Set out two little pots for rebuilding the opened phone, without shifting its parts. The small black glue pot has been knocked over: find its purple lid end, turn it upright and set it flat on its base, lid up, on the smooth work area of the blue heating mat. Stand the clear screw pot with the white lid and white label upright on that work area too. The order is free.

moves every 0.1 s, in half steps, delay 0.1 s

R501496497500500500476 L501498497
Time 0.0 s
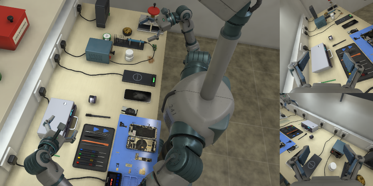C556 R523714489411532469460476589096e607764482 L444733365516548586584539463096e493747281

R501504504499502498500
R498516513500506494500
R494532530498510488500
R490546548496514484500
R488558555495520480500
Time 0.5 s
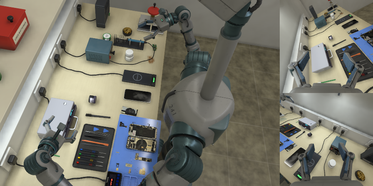C556 R522719494411538473464480591072e608763482 L444733364516548586584539463096e493747281

R488568549496522476500
R490572538495524474500
R492574526495524474500
R493572515495524474500
R493574511495524474500
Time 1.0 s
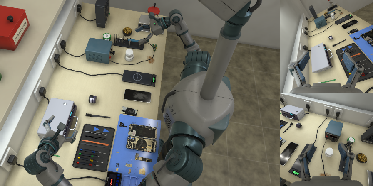C556 R519739505418555487479491597072e613763480 L444733364516548586584539463096e493747281

R493574511495524474500
R492574513495524474500
R490568514496522476500
R490562512496520478500
R491546510498516484500e487502507
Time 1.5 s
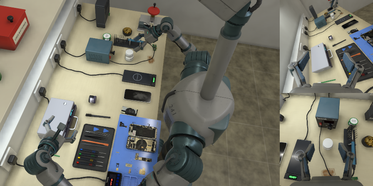C556 R516760509431573500499499600072e615762479 L444733364516548586584539463096e493747281

R493528505499510490500
R498512501498506494500
R499504498
hold
hold
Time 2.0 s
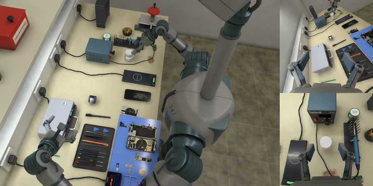C556 R515766510437578503506500600072e613762480 L444733364516548586584539463096e493747281

hold
hold
R504494499
R503492497
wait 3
R496508499
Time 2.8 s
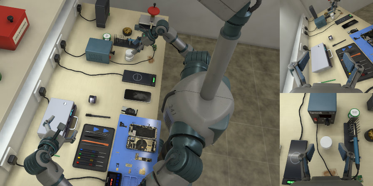C556 R515765510437577503505500600072e613762480 L444733364516548586584539463096e493747281

R487522500
R479542501
R473554501
R475554501
R483548500
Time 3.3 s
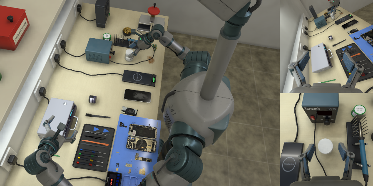C556 R509776510437578503505500600072e612764479 L444733364516548586584539463096e493747281

R489532500
R493518498
R497506499
hold
hold
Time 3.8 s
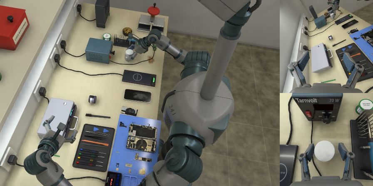C556 R507783510437578503505500600072e610766477 L444733364516548586584539463096e493747281

R502496499502498499460
R502496499502498499460
R501496497500500500460
R501496497501500502460
R502498499501500502490
R502498499500500500490
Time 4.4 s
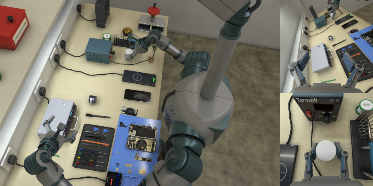C556 R507783510437577503504499600051e610766477 L444733364516548586584539463096e493747281

R502494499500500500490
R501480497e491500503 L502496499
R502458495
R501434480500492500500
R499418462500482500500
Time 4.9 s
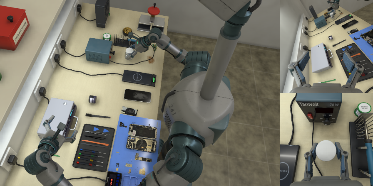C556 R507779510437577503505499600051e610766478 L444733365516548586584539463096e493747281

R495426434499472498500
R487446411499464498500
R477468400500462500500e469492522
R467482401498460501500e461496520
R458492400498460501500e449496523
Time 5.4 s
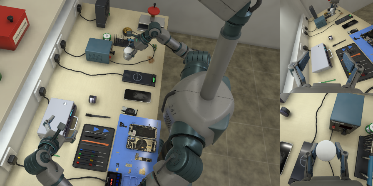C556 R504764492438578488480499598051e606761486 L444733365516548586584539463096e493747281

R452496400498460501500e438496522
R451498399498464501500e431500516
R454496395498466501500e426504507
R460496393499468503500e423510498
R463496392499468503500e421514488
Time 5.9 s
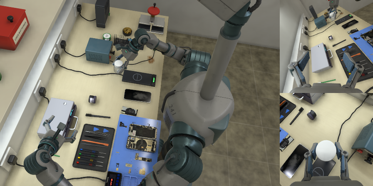C556 R491763466447578468448500586051e590760491 L444733365516548586584539463096e493747281

R469498390500472500500e420516480
R473498389500474500500e420518471
R480498386498474501500e425520463
R487496386498474501500e429520457
R493496386498476501500e433520454
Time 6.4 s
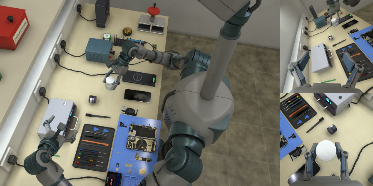C556 R483763437457578455428500570051e570764485 L444733364516548586584539463096e493747281

R499498386498476501500e436518451
R506498387498476501500e443516448
R515496388500476500500e448514444
R524496389500476500500e453514445
R529498390498476501500e458514443
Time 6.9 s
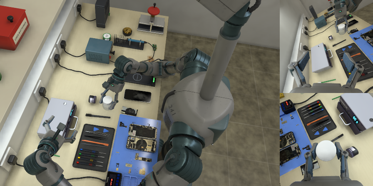C556 R483764410466578447416500554051e554769472 L444733364516548586584539463096e493747281

R536498394498474501500e465512443
R544498397498474501500e469510443
R552502403497474499500e475512443
R499498509500500500500
hold
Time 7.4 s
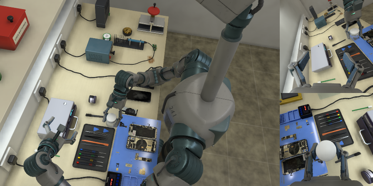C556 R489763386476578442407499538051e547771462 L444733363516547587584539463096e493747281

hold
R501498504
hold
hold
Re491492510
Re490486519 L501496504
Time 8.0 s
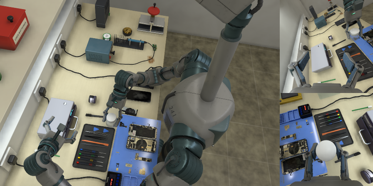C556 R489763386476578443407499537051e546771462 L444733364516547586584539463096e493747281

Re490482520
hold
R504496499
hold
hold
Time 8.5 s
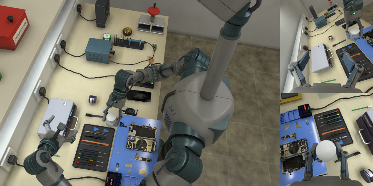C556 R489763386476578442407499537051e545768466 L444733364516548586584539463096e493747281

hold
R503496501e487476530
R502496499e477450559
Re471436568
Re474432564
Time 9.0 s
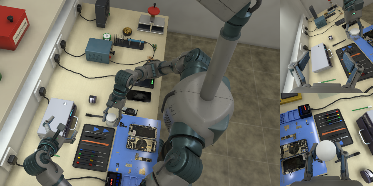C556 R489763386476578443407499538051e542763472 L444733364516548586584539463096e493747281

Re474430558
R503494501e473428550
Re475430543
Re484452527
hold
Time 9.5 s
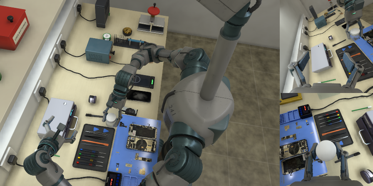C556 R489763386476578443407499538051e535745486 L444733364516548586584539463096e493747281

hold
R502498499
R507498491500496500500
R515498478500492500500
R528498458500488500500
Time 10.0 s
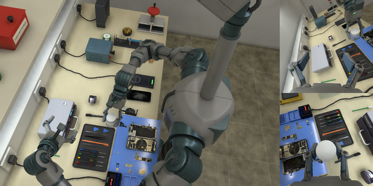C556 R489763385477578442407499536051e534743487 L444733364516548586584539463096e493747281

R536498440498482501500
R544500427498478501500
R548506419500474500500
R548514419500474500500
R542522428498476501500
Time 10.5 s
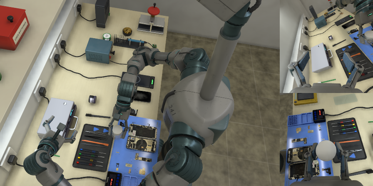C556 R499764369487578439402499520051e526747475 L444733364516548586584539463096e493747281

R534530445497480499500
R524534466497484499500
R515530482498488501500
R507522495
R503508501500498500500
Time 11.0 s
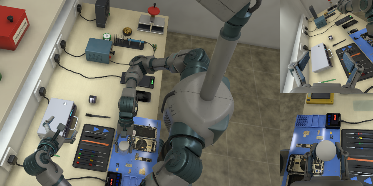C556 R506773355498578437400500502051e524752465 L444733364516548586584539463096e493747281

hold
hold
R503498501
hold
R506506500
R509514497
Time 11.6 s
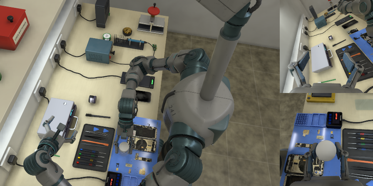C556 R506774355499578437400500502051e524753465 L444733364516548586584539463096e493747281

R509522497
R510526499
R506524500
R503520501501500502500
R503514501
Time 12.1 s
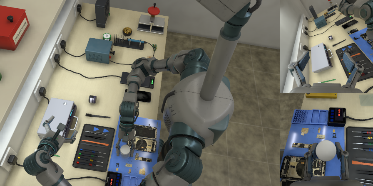C556 R508781354499578437400499501051e527755465 L444733364516548586584539463096e493747281

R503508501
hold
hold
R503504501500500500521
hold
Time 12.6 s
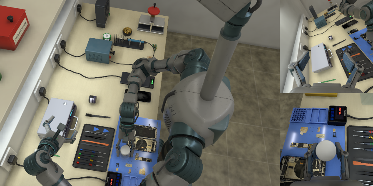C556 R508782354498578437400499501051e528756465 L444733364516548586584539463096e493747281

hold
hold
hold
hold
R501488504
R501472510
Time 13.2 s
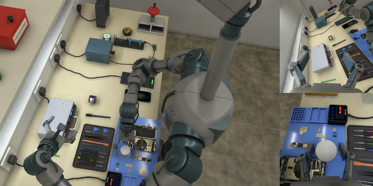C556 R508783354499578437400499501072e528756465 L444733364516548586584539463096e493747281

R503448520501498502500
R502426529503496503500
R498422537509490507500
R493436541515482514500
R488452543521476516500
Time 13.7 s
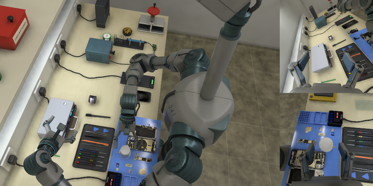C556 R508771359498579438400497499072e523749468 L444733364516548586584539463096e493747281

R485464546521474518500
R481472549521474518500
R478476552521474518500
R475480554521476518500
R473486556521476518500
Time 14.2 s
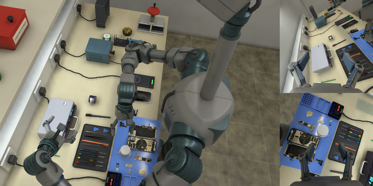C556 R503760373496589455405483474072e516734473 L444733364516548586584539463096e493747281

R475490556521476518500e495454523
R473492554521476518500
R473492554521476518500
R473494554521476518500
R473496554522476520500
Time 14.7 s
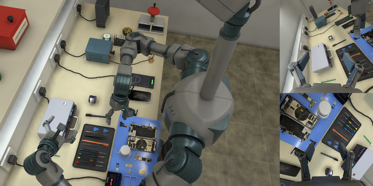C556 R495758387489595472417476450072e516723479 L444733364516548586584539463096e493747281

R471496555522476520500
R471496555521476518500
R471496555523476517500
R470496553521476518500
R470496553522476520500
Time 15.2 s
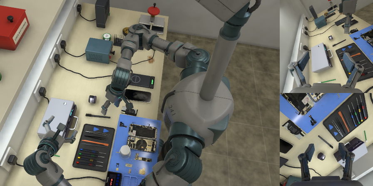C556 R487758402478597487436476427072e519716485 L444733364516548586584539463096e493747281

R472498552522476520500
R470498553521476518500
R470502553519476519500
R470506551521476518500
R469510549521476518500
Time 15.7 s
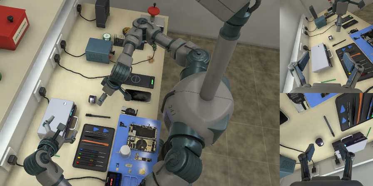C556 R478758416463593499458482411072e524712492 L444733364516548586584539463096e493747281

R468514548522476520500
R472520542519478519500
R475526532517480517500
R481526519514484514500
R489522510512488510500
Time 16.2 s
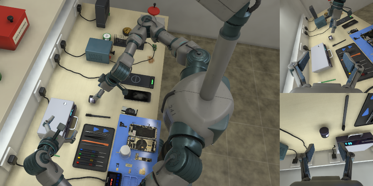C556 R470763428448585506480495402072e530712497 L444733364516548586584539463096e493747281

R495512504506494506500
R500504500
hold
R503498501500500500500
hold
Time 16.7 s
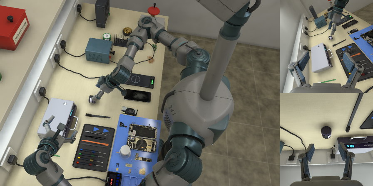C556 R468767429443582508486500401072e531714497 L444733364516548586584539463096e493747281

R502504499500500500490
R500514500
R497532499
R496550499500498500500
R492558501
R490552501
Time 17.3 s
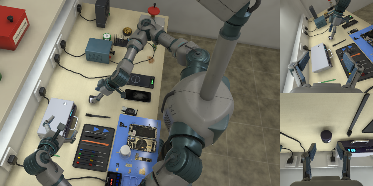C556 R467774429444582508487500401062e531718497 L444733364516548586584539463096e493747281

R490538501
R494524502
R498512501
hold
hold
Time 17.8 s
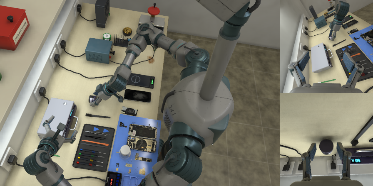C556 R465784429443582508487500401062e531722495 L444733364516548586584539463096e493747281

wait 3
R503498501
hold
R503498501
hold
hold
R503496501501500502460
R503496501501500502460
R503498501500500500460
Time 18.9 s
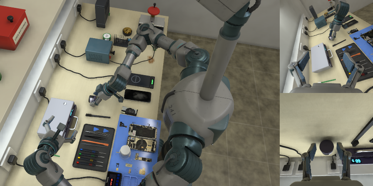C556 R465784429443582508487500401061e531723495 L444733364516548586584539463096e493747281

R500498500500500500460
R500498500500500500490
R501498502500500500490
R503490501500500500490
R503476501
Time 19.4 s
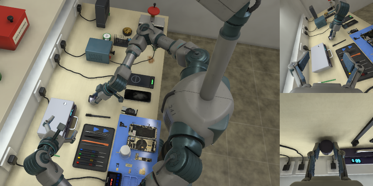C556 R465784429443582508487500401039e531722495 L444733364516548586584539463096e493747281

R506458498497502497500
R509444495490508491500
R512442487482514485500e492468503
R517454483479518482500e491474499
R520464480478520480500
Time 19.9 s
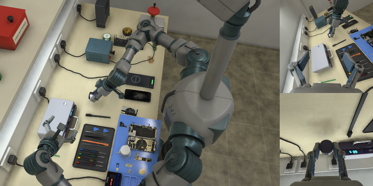C556 R466774428449586505481494402039e530717496 L444733364516548586584539463096e493747281

R524470477477520478500
R525476474477520478500
R528480471475520479500
R530484470476520481500
R532486470477520478500
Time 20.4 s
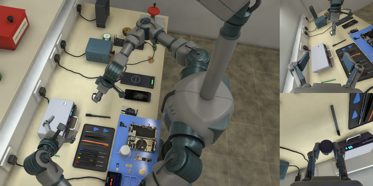C556 R471767422464593495463481409039e529715495 L444733364516548586584539463096e493747281

R532488470477520478500
R531490468477520478500
R531492468476520481500
R529494468476520481500
R530496470475520479500
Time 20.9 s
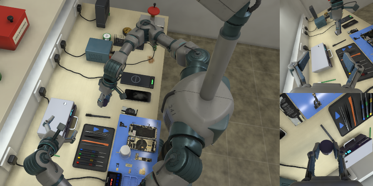C556 R479765413481596478440471425039e528717495 L444733364516548586584539463096e493747281

R531496468477520478500
R531496468478520480500
R531498468476518481500
R531498468475520479500
R529500468477520478500
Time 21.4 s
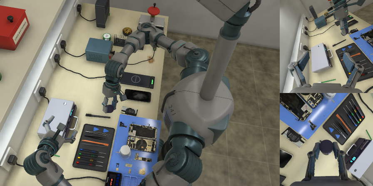C556 R487764404493592460422470444039e531722495 L444733364516548586584539463096e493747281

R529500468478520480500
R531500468476520481500
R532502470476520481500
R530504470475520479500
R527508469475520479500
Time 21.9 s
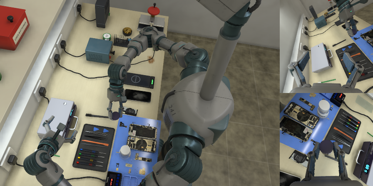C556 R495765395500582442409477466039e535729495 L444733364516548586584539463096e493747281

R527510469475520479500
R527514473478520480500
R524520477478520480500
R519522481479518482500
R512522487482516485500e526522501
